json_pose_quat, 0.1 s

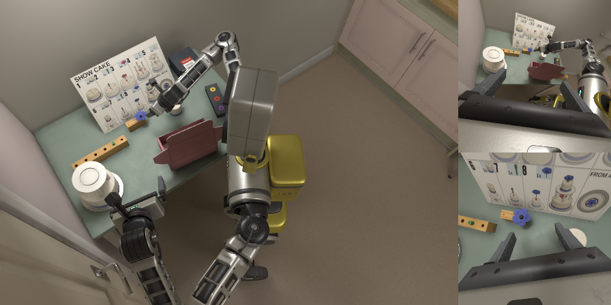R 409 -378 124, 49 -30 -82, -52 -86 0, 80. L 347 138 496, 17 -80 -57, -92 -33 19, 110. Base. Camera 136 471 1360, -3 -45 -89, -100 3 2
{"right": {"position": [0.409, -0.378, 0.124], "rotation": [0.082, 0.918, -0.256, 0.292], "gripper": 0.080}, "left": {"position": [0.347, 0.138, 0.496], "rotation": [0.331, 0.750, -0.474, 0.323], "gripper": 0.110}, "base": [0.000, 0.000, 0.000]}

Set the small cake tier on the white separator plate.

{"left": {"rotation": [0.331, 0.749, -0.473, 0.324]}, "base": [0.000, 0.000, -0.094]}
